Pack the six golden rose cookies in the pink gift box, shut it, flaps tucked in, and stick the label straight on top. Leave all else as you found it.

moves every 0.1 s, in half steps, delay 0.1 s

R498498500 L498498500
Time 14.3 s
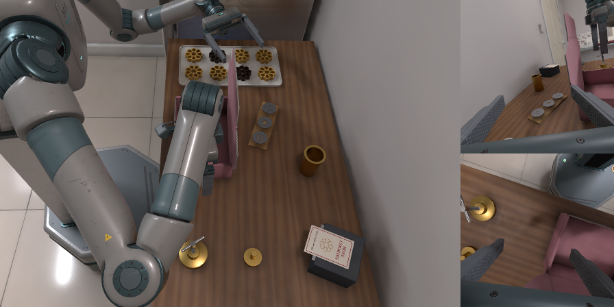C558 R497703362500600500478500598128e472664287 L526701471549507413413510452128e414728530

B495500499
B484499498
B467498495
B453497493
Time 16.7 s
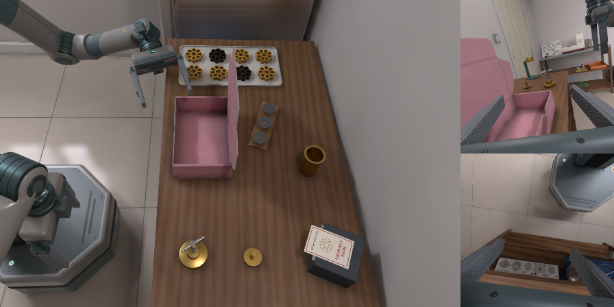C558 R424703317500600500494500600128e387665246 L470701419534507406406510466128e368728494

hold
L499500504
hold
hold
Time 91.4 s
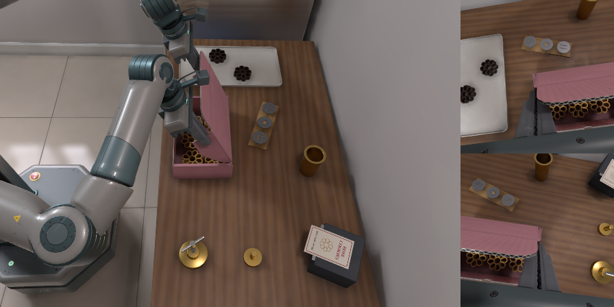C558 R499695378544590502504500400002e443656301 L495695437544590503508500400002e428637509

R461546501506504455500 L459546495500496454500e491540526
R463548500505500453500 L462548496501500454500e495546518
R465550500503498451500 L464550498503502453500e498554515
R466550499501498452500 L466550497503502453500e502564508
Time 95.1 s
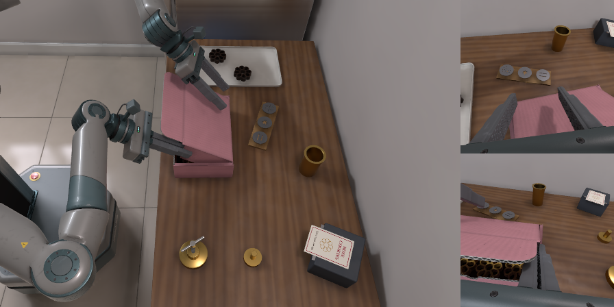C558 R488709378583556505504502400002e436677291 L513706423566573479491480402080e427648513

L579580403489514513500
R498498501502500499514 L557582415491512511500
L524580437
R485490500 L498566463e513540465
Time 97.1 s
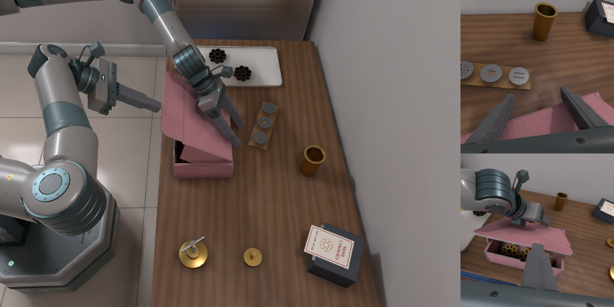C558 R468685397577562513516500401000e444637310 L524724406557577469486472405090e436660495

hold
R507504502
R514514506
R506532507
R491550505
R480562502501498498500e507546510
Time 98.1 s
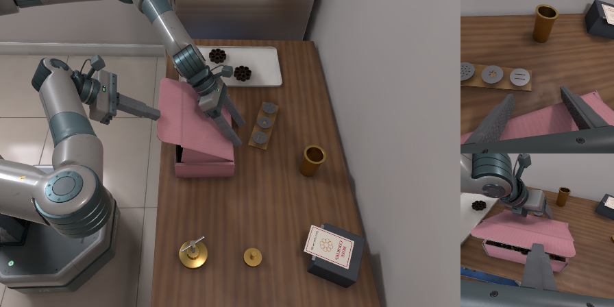C558 R466696398578561513517500401000e446645312 L525724407558576470486473405090e436660495

R534574503 L488504493
R542568503499500504500 L490504493499500496500
R542560503499500511500e496530485 L490504494499500496500
R542548503498500515500 L490504494500500494500
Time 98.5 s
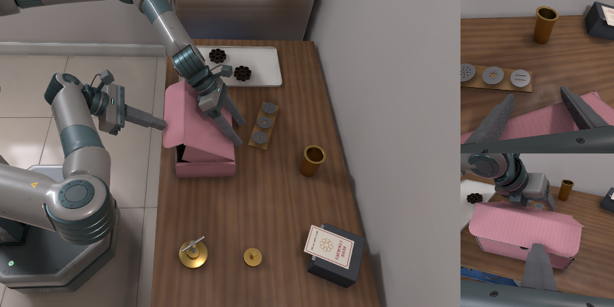C558 R470707398578561513517500401000e446653311 L525724407559575470485473405090e436660496

R542536503499500517500 L491504496500500494500
R541524499 L493504496499500490500
R538516495499500504500 L495502495501500487500
R530514496 L495500497501500481500e496520507
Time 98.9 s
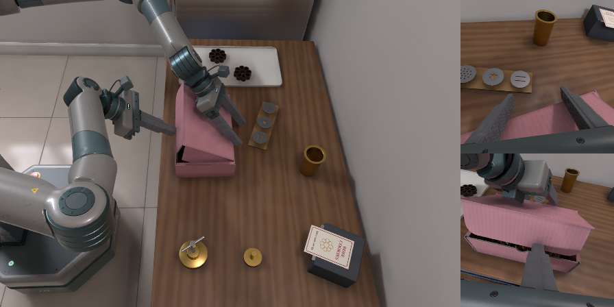C558 R476714398573567512516500401000e445655309 L525723407562573470484474405090e435661496

R518514497 L497500497501500475500
R508512498 L498500499502500470500
R502510499 L498498499502500470500
R496508499 L498500499503500472500
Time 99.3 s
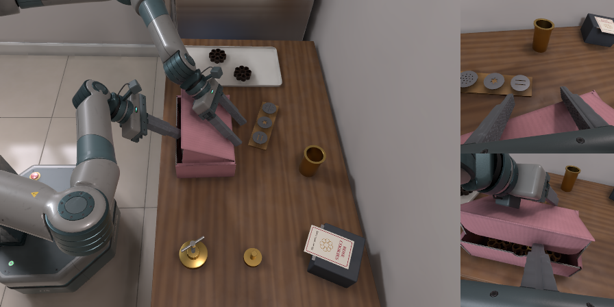C558 R479716398573568512517500401000e445657308 L525722407569566470482476405090e434664498

R494506500 L495500497501502475500
R494502500 L495500497500502479500
hold
hold
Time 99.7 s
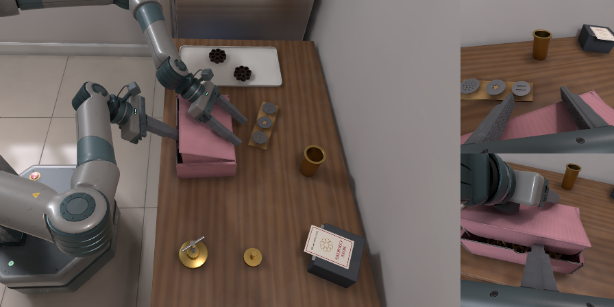C558 R478718398573568512517500401000e445658308 L525721407577556471479479404089e433669500

hold
hold
hold
R484484486e497490488
R466474468498498499507e493476475
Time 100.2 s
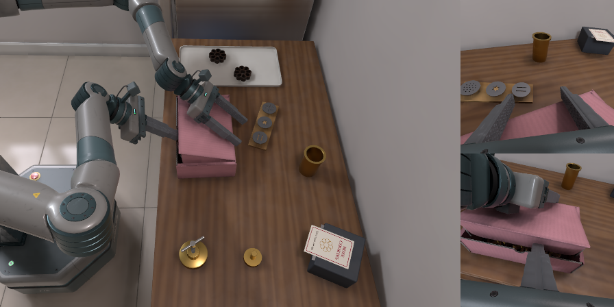C558 R478718398573568512517500401000e445658308 L525721407578555471478480404089e433670500

R468464430489494499500e479462441
R479464398480490502504e466450410 L496502499e501502498
R497466372471486502500e452442389 L506482498501500498500
R513464361468484503505e440436378 L510460499502498499497
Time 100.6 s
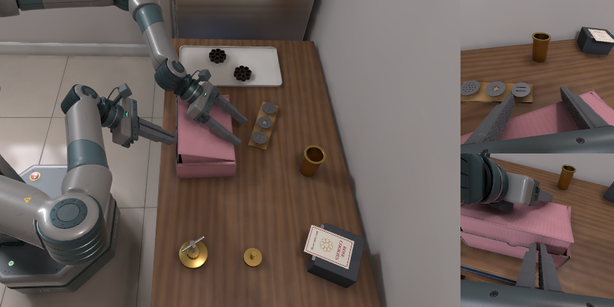C558 R474714390573568511519496402006e443654301 L525721406579554470478479405090e433671500

R536460369462482505500 L488436501506492507500
R560454381460480505503 L449424502511486518500
R586446407458480506500 L407428501518480526497
R606444426458480506503e471434473 L380438501521476531500e517406466
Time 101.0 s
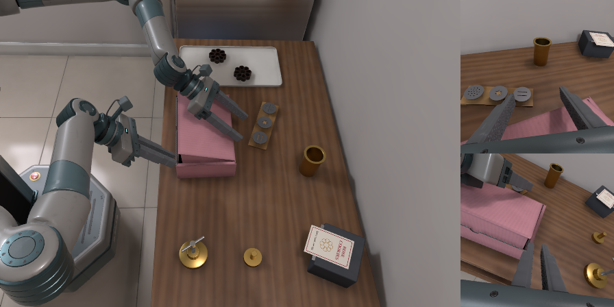C558 R479708370571571505528478407014e434643284 L524714407578557474482481403087e434663499

R619444442457480504500e487438497 L365446501522472533497e516408454
R625446448457478504504e496444514 L362452504522472535500e516412448
R629452449459478503500e502456520 L362460504522472535497e515424444
R630460446459478503505 L368474504522476535500e513440442
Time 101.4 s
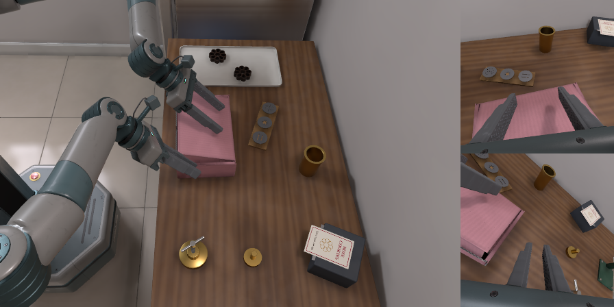C558 R496700359568573496539459417021e430634281 L506705406570571490497490401081e436649494

R631474442459480503500 L394508501517482531497e512472453
R632486438459480503504 L426540502509488524500
R631500436459480503500 L454560500504494520497
R630508436459480503505 L471566502501498516500
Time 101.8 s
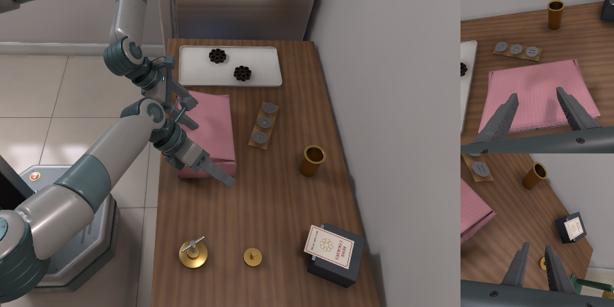C558 R516696350567573488549444433030e431629285 L489704406558582504509499400075e438643487

R629514434461480503500 L482560501499500513500
R627518433461480503504e534522555 L485556500499500511500
R627522433461480503500e536528561 L490548501
R625528435463480502500e537536566 L492538500
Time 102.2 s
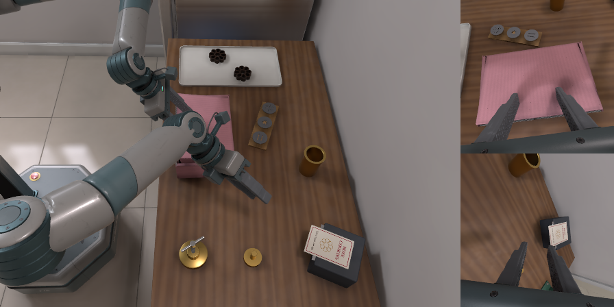C558 R534697341567572481556435448039e435631291 L486713406552585505510500400072e438648487

R619546443467482501500 L494526502
R606564449473486499500
R585570461479490500500
R563566472485494498500
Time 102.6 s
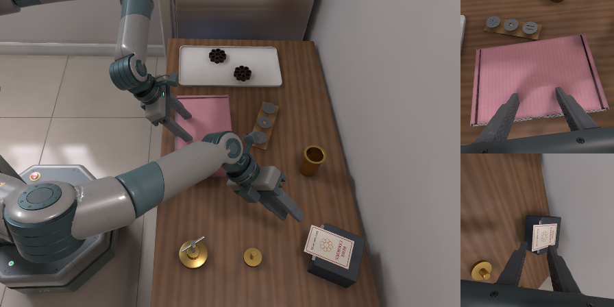C558 R556703330568569475562428469039e441636301 L485719406550586505510500400072e439651487

R537546485491496498500
hold
hold
hold
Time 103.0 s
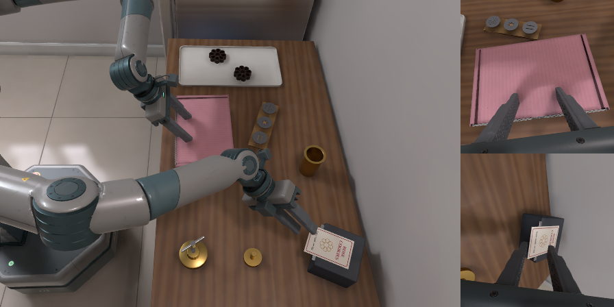C558 R564712327569567472562426475039e444644307 L485719406550586505510500400072e439651487

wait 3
R497498503
hold
hold
R506508498 L499472502500502500497
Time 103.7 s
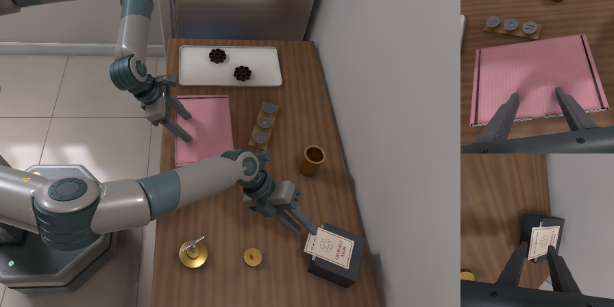C558 R564713327569567472562426475039e444645307 L485719406550586505510500400072e439651487

R517520493 L502448508500508500492
R526530489 L511436518500520500500
R530534487 L518444532500534500493
R529534486 L522464542499544498500
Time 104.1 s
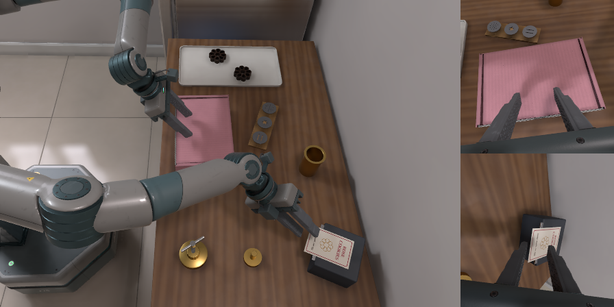C558 R566714326569567472562426475039e445647309 L485715407550586504508500400064e438648488

R527528486500498500489 L526476547498550499494
R517508493 L526484547498552499500e462500588
R507486496499500498477 L526488549499552498494
R496472501 L524488547499554498500
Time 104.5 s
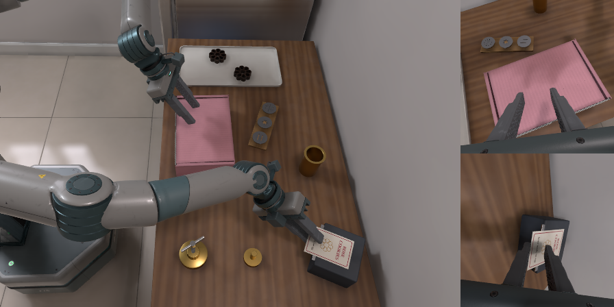C558 R571720324569567473563426476028e447653314 L490709413549586491482500402051e433647501

R490470501499500498486 L524490547499554498494
R488480503500500500500 L524490547498554499500
R487492504 L524490547498552499493
R498474499 L524488547498552499500
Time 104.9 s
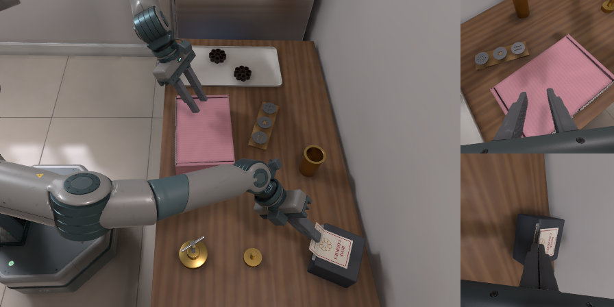C558 R571717324569567473562425476000e446651313 L494708421545586477455500411039e427647513

R505456496 L522488548499552496494
R511432495 L522488548499554496500
R515414494 L520490548499554498494
R513396494 L520490550499552498500
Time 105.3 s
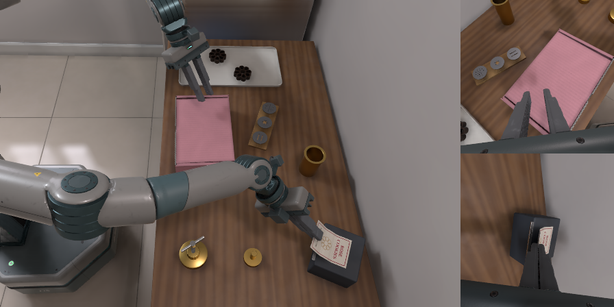C558 R572712323569567473562426476000e446649313 L498707428538585464432499427026e422649521

R508388500 L519490546499552498497
R482398526501494498500 L518490541498546499500
R451422555499490498500 L512492534498538499500
R422452583499486496500e475434449 L507492523499524498500
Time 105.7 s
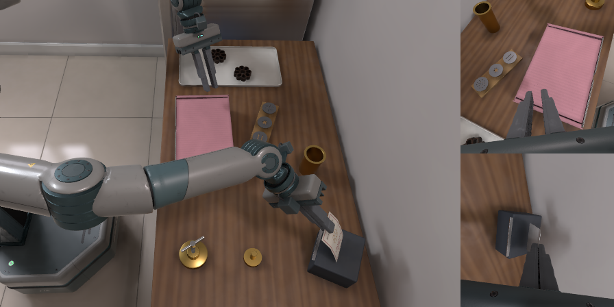C558 R574698323569567473562426476000e446642315 L501706435529585456417500445017e420652524

R403476596499484496500e473440449
R393492605501484496500
R389500608501482496500
R390502610501482496500 L499500498
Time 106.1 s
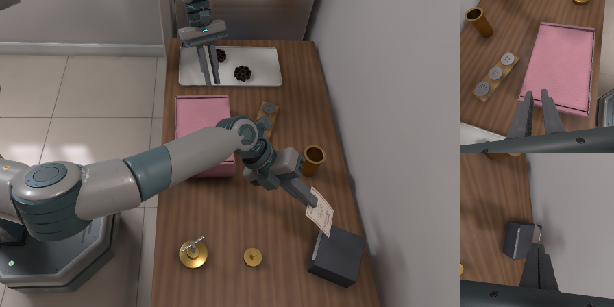C558 R561690337573565478562424481000e441631306 L502705438523585452410500457017e420654524

R390504610499482496500 L499500498500500500500
R390502610499482496500
R388502613499482498500
R388502613499482498500e501480518
